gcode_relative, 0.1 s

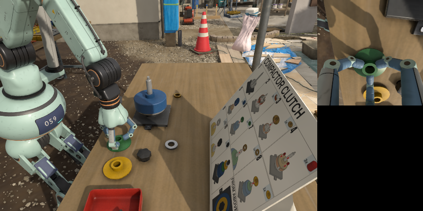R 460 -72 7, 1 0 -100, 99 -14 1, 28, tips 0 -23 131, 19 11 131, -19 11 131. Base. Camera 837 -500 480, -38 76 -52, 91 42 -6

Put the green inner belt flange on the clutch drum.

G91 G1 X-0.1 Y0.0 Z8.6 A0.0 B0.0 C0.0 S13.0
